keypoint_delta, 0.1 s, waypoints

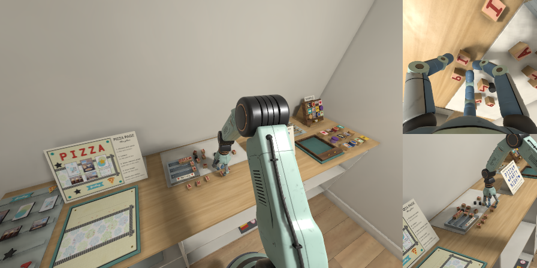R 124 688 525, -1 100 0, -38 0 93, 31, tips 0 -43 147, 12 7 147, -12 7 146. Base. Camera 736, 0 62 79, 100 0 0

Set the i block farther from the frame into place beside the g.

R500499500502500497499499506t500500500i501500500m499501500
